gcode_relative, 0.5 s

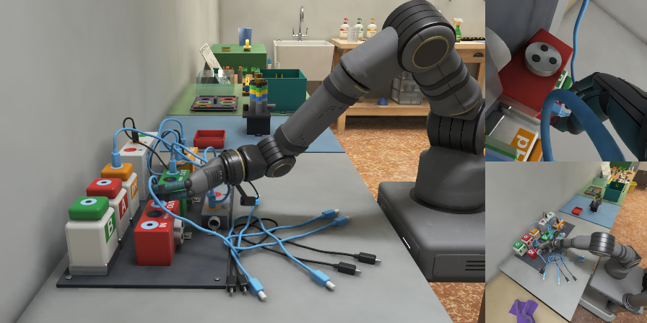R 623 122 102, 95 -22 -24, 26 96 14, 23, tips 13 21 104, 18 57 105, 3 58 105. Base. Camera 476 863 415, 0 -94 -33, -100 0 0

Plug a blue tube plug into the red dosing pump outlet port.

G91 G1 X-41.7 Y6.5 Z21.7 A-4.6 B2.8 C-2.4 S31.8
M100 (thumb) 0.0 -1.6 0.0
M100 (index) 0.0 1.6 0.0
M100 (middle) -0.3 1.1 0.3
